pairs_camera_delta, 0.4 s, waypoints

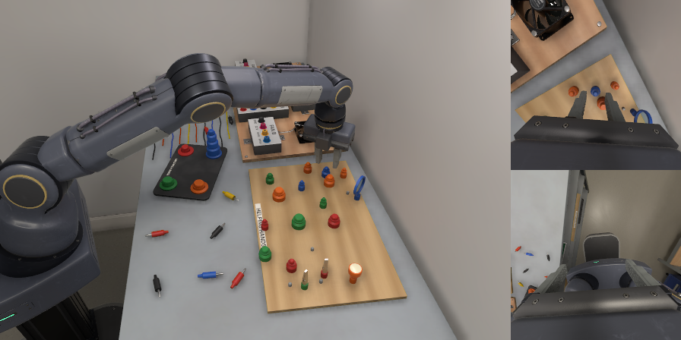R -422 121 416, 3 76 65, -90 31 -32, 110. L 183 -25 965, 10 68 73, 88 29 -39, 34. Base. Camera 671, -3 -76 -64

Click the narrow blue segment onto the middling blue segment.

R: position x=+0 y=+0 z=+0 rotation rx=+0.0 ry=+0.0 rz=-0.1 | L: position x=+1 y=+19 z=+16 rotation rx=+0.0 ry=-0.1 rz=+0.0 | base forward=+0 left=+0 turn_left=+0.0
